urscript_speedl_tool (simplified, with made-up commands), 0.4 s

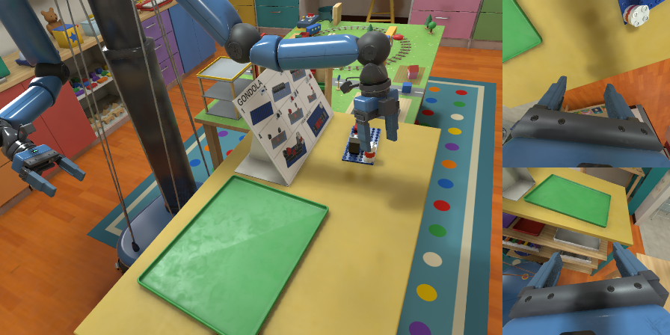R -551 543 652, 76 53 -38, -21 -35 -91, 94. L 258 533 691, 11 96 -24, 90 0 43, 71. Base. Camera 709, -8 64 76, 99 12 0

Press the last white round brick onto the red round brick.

halt
